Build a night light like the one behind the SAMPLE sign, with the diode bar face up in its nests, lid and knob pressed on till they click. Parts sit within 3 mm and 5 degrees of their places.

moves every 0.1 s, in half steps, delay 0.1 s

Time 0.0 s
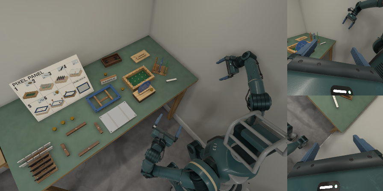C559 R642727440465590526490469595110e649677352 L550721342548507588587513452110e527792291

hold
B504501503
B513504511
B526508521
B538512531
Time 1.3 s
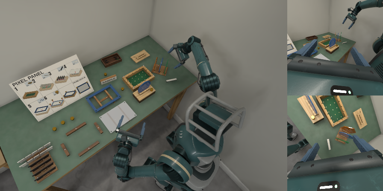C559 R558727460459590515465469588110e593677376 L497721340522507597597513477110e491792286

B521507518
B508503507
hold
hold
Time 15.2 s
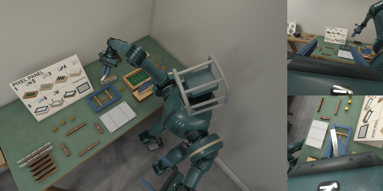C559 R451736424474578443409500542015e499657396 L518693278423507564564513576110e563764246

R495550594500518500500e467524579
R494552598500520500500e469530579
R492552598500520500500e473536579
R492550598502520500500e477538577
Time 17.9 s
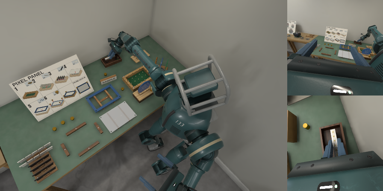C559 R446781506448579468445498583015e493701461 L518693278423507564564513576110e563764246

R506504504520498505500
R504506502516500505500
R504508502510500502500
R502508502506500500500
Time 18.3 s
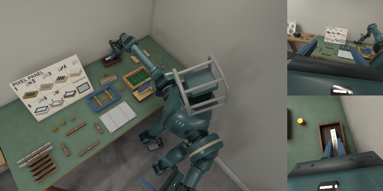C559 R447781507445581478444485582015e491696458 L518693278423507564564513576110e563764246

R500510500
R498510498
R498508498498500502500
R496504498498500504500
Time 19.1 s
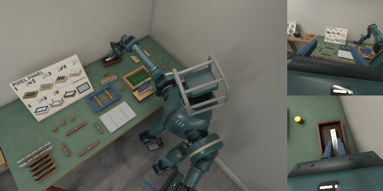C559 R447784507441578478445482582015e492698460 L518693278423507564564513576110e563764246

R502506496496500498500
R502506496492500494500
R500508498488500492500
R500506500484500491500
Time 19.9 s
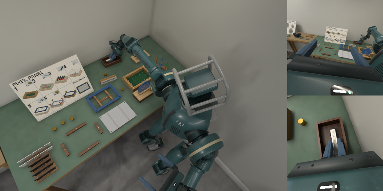C559 R447786507447578466444498583015e494704463 L518693278423507564564513576110e563764246

hold
hold
R500502502500500500511
hold
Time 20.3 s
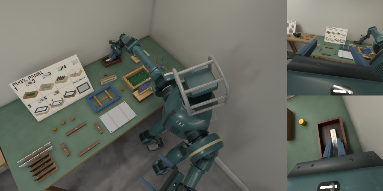C559 R447786507448578466444500583015e494705464 L518693278423507564564513576110e563764246

hold
hold
R500486500
R500464500e496476490
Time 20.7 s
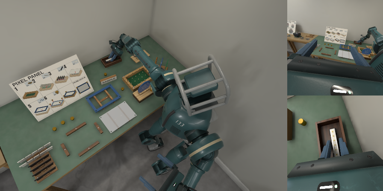C559 R447786507448578466444500583026e494705464 L518693278423507564564513576110e563764246

R502448496500502500500e495462484
R506444494500508498500e491454476
R514454493500516498500
R522468491500524500500
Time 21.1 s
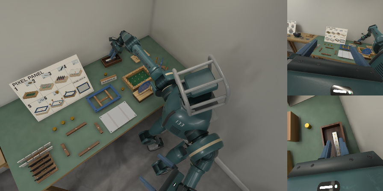C559 R448777507447578467447500585026e493698461 L518693278423507564564513576110e563764246

R530480489500530498500
R534486487500534498500
R534488487500538498500
R534490491500538498500
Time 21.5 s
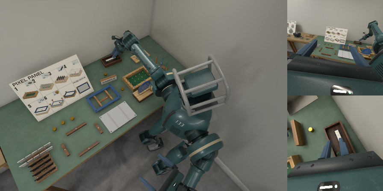C559 R454771504442579479466500594026e491688453 L518693278423507564564513576110e563764246

R532492493500538498500
R532496497500538498500
R532498497500538498500e501472476
R532500499498538498500
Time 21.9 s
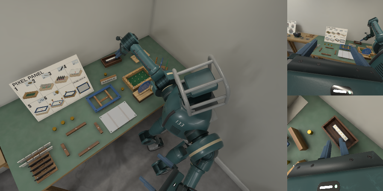C559 R461770503439579497494499600026e489680445 L518693278423507564564513576110e563764246

R532498499498538498500
R530498501500538498500
R530500499500538498500
R530500499500538498500
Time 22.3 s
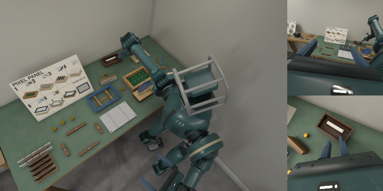C559 R468769503441580514523500597026e489676440 L518693278423507564564513576110e563764246

R532500499500538498500
R532498499500538498500
R534498499500538498500
R532498499500536498500
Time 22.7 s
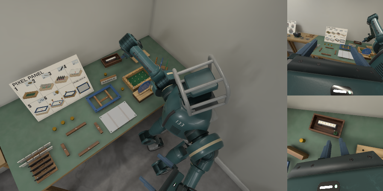C559 R475769503448580530550500587026e488673434 L518693278423507564564513576110e563764246

R532500499500538498500
R534500501500538498500
R532500503498538500500
R530500505498538500500
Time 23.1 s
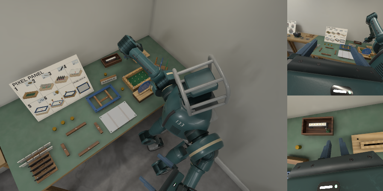C559 R482769503460581543572499569026e487672428 L518693278423507564564513576110e563764246

R528500509500538500500
R528500511500538498500
R526502513498538498500
R523502515498538500500
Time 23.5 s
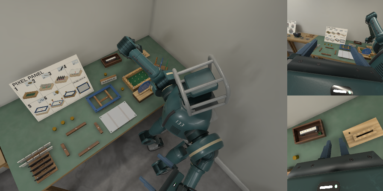C559 R488769504473581552589500546026e486671426 L518693278423507564564513576110e563764246

R523502515500538500500
R522502513500538500500
R522502513498538500500
R524500513498538500500
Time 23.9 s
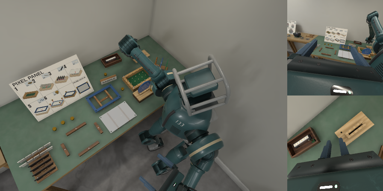C559 R493769507489582557598500519026e489669427 L518693278423507564564513576110e563764246

R524500513500538498500
R522502513500538498500
R522502511498538500500
R524502511498538500500
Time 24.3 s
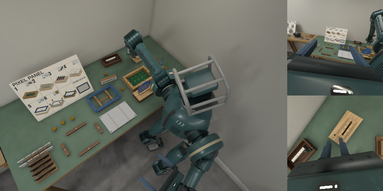C559 R498769510506582557600500491026e496665433 L518693278423507564564513576110e563764246

R524500513500538500500
R522502513500538500500
R521504515500538500500
R521506515498538500500e501516524
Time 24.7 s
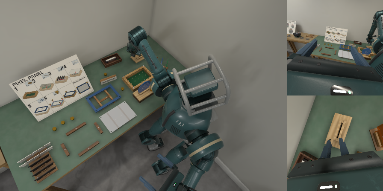C559 R503770513521583552593500463026e500664440 L518693278423507564564513576110e563764246

R517506519498538500500e489522520
R515506521500538500500
R513506520500536500500
R511506518500532500500e491526520
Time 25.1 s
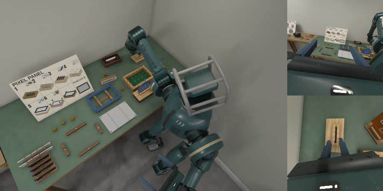C559 R507771517535583543578500438026e499669445 L518693278423507564564513576110e563764246

R507506514500524500500e488522512
R504504510500514500500e492516508
R502502506500508500500
R502500502500504500500
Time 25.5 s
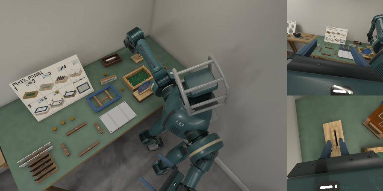C559 R509772520542583536566500425026e498673448 L518693278423507564564513576110e563764246

R500500502500502500500
hold
hold
hold
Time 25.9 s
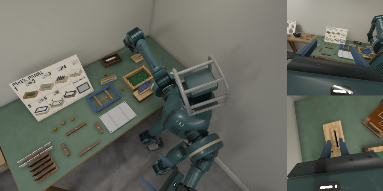C559 R509772520543583535564499423026e498674449 L518693278423507564564513576110e563764246

R506512502500500500522
R510524506500500502500
R512532510
R512532510
R510534508
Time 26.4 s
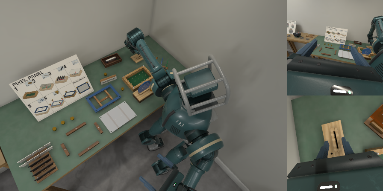C559 R511777521542584535564500423046e497676451 L518693278423507564564513576110e563764246

R508532506
R508526506
R506520504
R504514502
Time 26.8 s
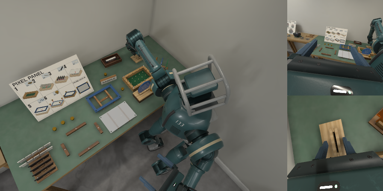C559 R512783523542584535564500423048e496681454 L518693278423507564564513576110e563764246

R502508502
hold
R500502500
hold
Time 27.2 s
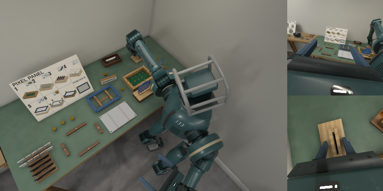C559 R513785523542584535564500423048e496683455 L518693278423507564564513576110e563764246

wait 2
R502500500500500500460
R502500500500500500460
R500500500500500500460
R500500500500500500466
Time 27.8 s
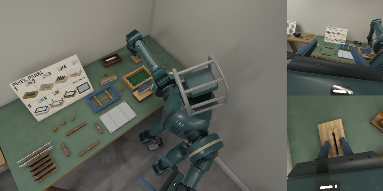C559 R513785523542584535564500423034e496683455 L518693278423507564564513576110e563764246

hold
hold
R500488500
R500466500
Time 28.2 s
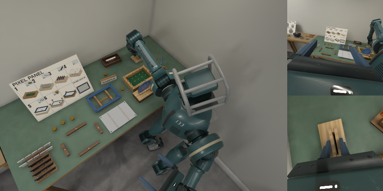C559 R513785523542584535564500423027e496683455 L518693278423507564564513576110e563764246

R498450496500496500500e517460485
R496448490500488500500
R495448484500478500500
R491446478500470500500
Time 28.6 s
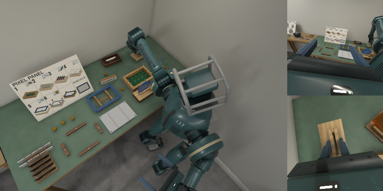C559 R513775522540584538569500427027e498676452 L518693278423507564564513576110e563764246

R489444476500466500500e512448448
R489450474500464500500
R487458476500462500500
R485468477500462500500
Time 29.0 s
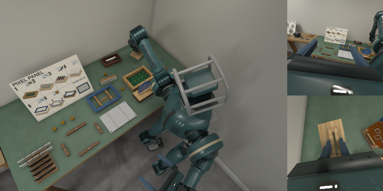C559 R510764517528584547585500448027e501665441 L518693278423507564564513576110e563764246

R483478479500464500500
R481488481500464500500
R481494483500462500500
R481496483498462500500
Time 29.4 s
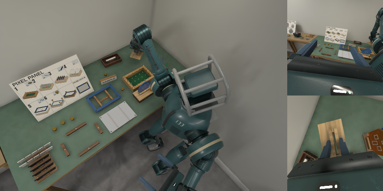C559 R507760512515584553596500473027e506658435 L518693278423507564564513576110e563764246

R481496483498464500500
R481496483500464500500
R481496483500462500500
R481496483500462500500
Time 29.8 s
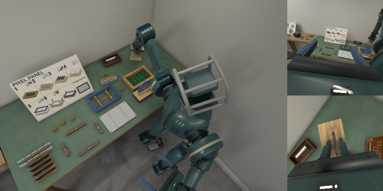C559 R502760509500584554600500501027e510655433 L518693278423507564564513576110e563764246

R481496483500464502500
R481496483500464502500
R481496483500464500500e516492499
R483496481500464500500e498496490
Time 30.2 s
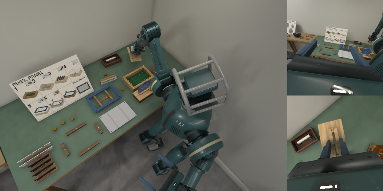C559 R498759505484584552596501528027e517652434 L518693278423507564564513576110e563764246

R481498479500462500500e487500485
R479498481500462500500e477504485
R479498483500462500500e465510485
R477500485500462500500e457516484
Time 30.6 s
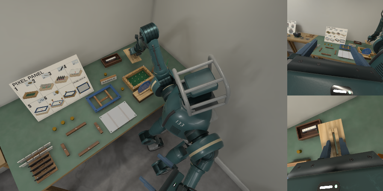C559 R494758501471584546585501553027e514652431 L518693278423507564564513576110e563764246

R474502489500464500500e454522490
R472502493498464500500e452526496
R472502495498462500500e452530500
R472504497500462500500e454534502
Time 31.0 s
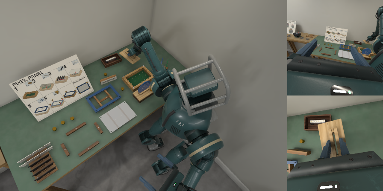C559 R488758499460584536567501574027e505656429 L518693278423507564564513576110e563764246

R472504497500464500500e464530507
R470502497500462500500e483520515
R472502497500462502500
R472502497500462502500
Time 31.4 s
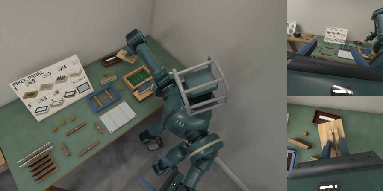C559 R482759498452584523543500590027e497662430 L518693278423507564564513576110e563764246

R474502495500464500500
R474504495500464500500e481522513
R474504495500462500500e477526515
R472504497500462500500
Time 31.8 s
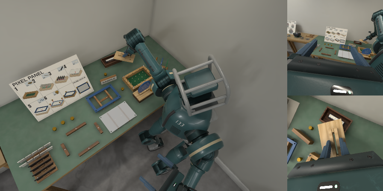C559 R476760497447584509517501599027e496665435 L518693278423507564564513576110e563764246

R474502497500464502500
R474504497500464502500
R472506499500462500500
R472512501500462500500
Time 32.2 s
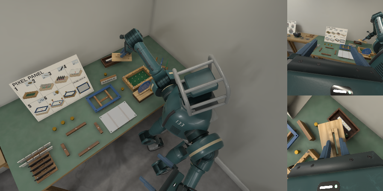C559 R471761497446584493489501599027e495669440 L518693278423507564564513576110e563764246

R472516503500464500500
R470518507500464500500
R470520507500464502500e503532536
R474520509500468502500e505530534
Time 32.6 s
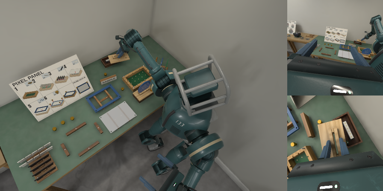C559 R464765498451585479462501592027e494675446 L518693278423507564564513576110e563764246

R478516507500476500500e501528526
R484512505500484500500
R490508504502490500500
R494504502502494500500
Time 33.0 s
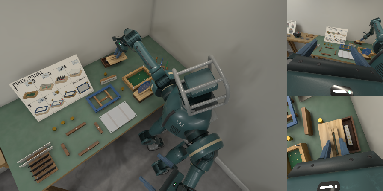C559 R460768499455584471447501585027e494681452 L518693278423507564564513576110e563764246

R498500500500496500500
R500500500
hold
hold
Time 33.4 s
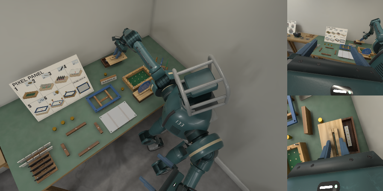C559 R459768499456584470445501583027e494682453 L518693278423507564564513576110e563764246

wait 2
R494500504
R486502509
R469506519
R455508526
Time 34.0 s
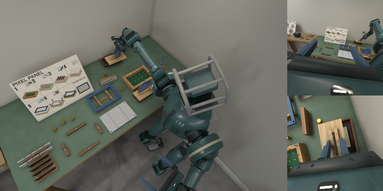C559 R457769500456584470445501583027e494683453 L518693278423507564564513576110e563764246

R449510530
R453512528
R469512517
R484512509
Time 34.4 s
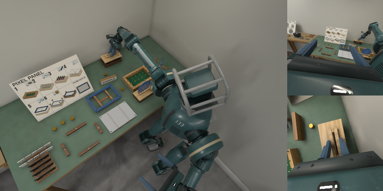C559 R447771506456585470445501583027e493692458 L518693278423507564564513576110e563764246

R494512504
R500514500
R502516500e506504508
R500518500
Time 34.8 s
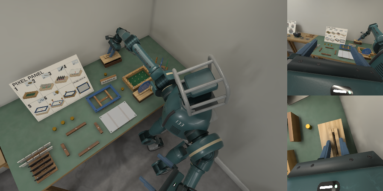C559 R446774507456584470445501583027e493695459 L518693278423507564564513576110e563764246

R502524500
R502528502
R502526502
R504530502
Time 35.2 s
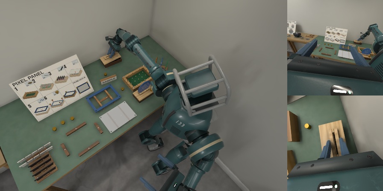C559 R446776507456584470445501583027e493697461 L518693278423507564564513576110e563764246

hold
R504530502
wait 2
R502512502
R500496502500500498500
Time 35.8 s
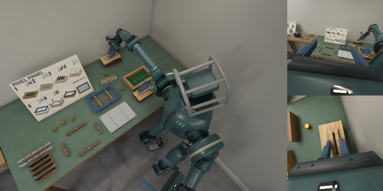C559 R446776507455584469444500583027e494697461 L518693278423507564564513576110e563764246

R502486500498500504500
R504480498496500510500
R506486500494500512500
R504494502494500510500
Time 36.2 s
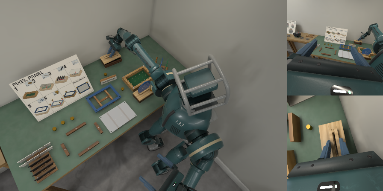C559 R446774507452582468445500583027e494695461 L518693278423507564564513576110e563764246

hold
R500496500
hold
hold
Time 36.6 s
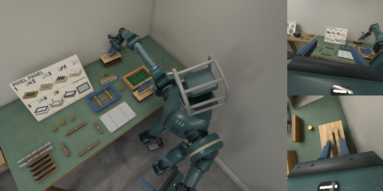C559 R447773507449579466445500583027e496696462 L518693278423507564564513576110e563764246

R500502500
R502504500498500502500
R502508500
R502510500
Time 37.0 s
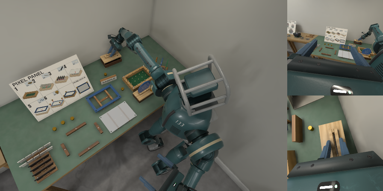C559 R447773507449579465445500583027e496696462 L518693278423507564564513576110e563764246

R500510500
R500512500
R500512500
R502512500
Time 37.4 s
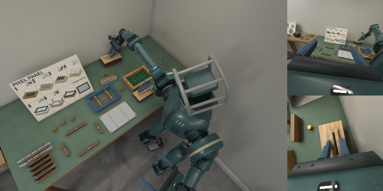C559 R447775507448578465445500583027e496697463 L518693278423507564564513576110e563764246

R500510500
R500510498e506502506
R500510500
R502510500
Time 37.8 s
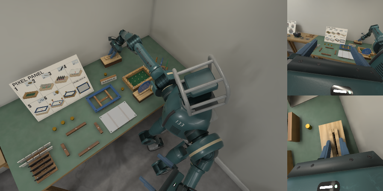C559 R447778507448578465444500583027e496698464 L518693278423507564564513576110e563764246

R502512500
hold
R500500500
hold
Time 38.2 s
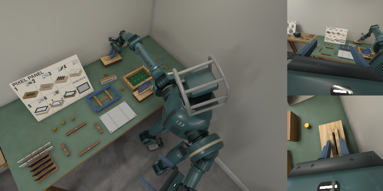C559 R447779507448578466444499583027e497699464 L518693278423507564564513576110e563764246

hold
R500500500500500500500
hold
hold
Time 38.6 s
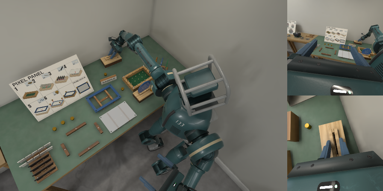C559 R447779507448578465444500583027e497699464 L518693278423507564564513576110e563764246

R500502500
R500506498
R500512498
R500516500
R502520500
